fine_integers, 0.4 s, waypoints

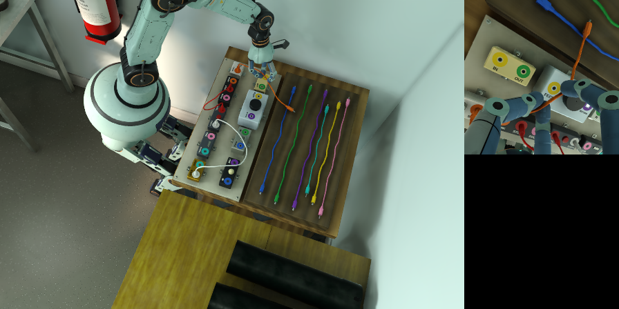R 367 172 929, 22 -12 -97, 0 -99 12, 15, tips 0 -6 145, 29 17 147, -4 4 143. Base. Camera 456 -778 2196, -7 43 -90, 95 31 8
36704,17168,92901,29997,276,3361,1488,0,-628,14544,2930,1682,14669,-446,439,14337,0,0,0

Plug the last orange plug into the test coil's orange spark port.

43313,13005,93901,29220,-102,4712,0,0,-221,14378,2959,1700,14677,103,-5,13973,-12,0,-1
